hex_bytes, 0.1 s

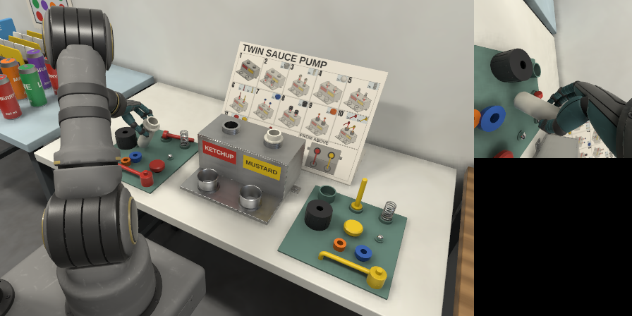R -233 534 835, 53 85 0, 14 -8 99, 28, tips 13 18 104, 20 59 105, 5 58 106. Base. Camera 616, 1 60 80, 100 -2 0

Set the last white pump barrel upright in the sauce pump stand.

7FF81C7F37DC72D7A1D50800800800800800800800800800800800800
